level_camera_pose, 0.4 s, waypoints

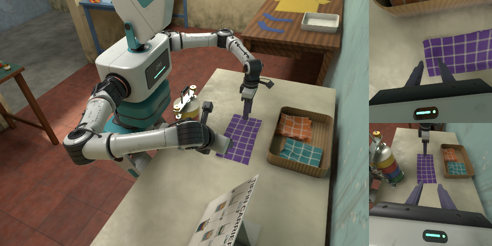R 90 627 603, 40 71 58, 82 0 -57, 49. L 256 821 968, 0 100 -1, -42 -1 -91, 47. Base. Camera 855, -4 66 75, 100 6 0
R522657401540571558582500443049 L564705492500600499458499409047 B500500500

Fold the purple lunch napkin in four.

L564710492500600498458498409047
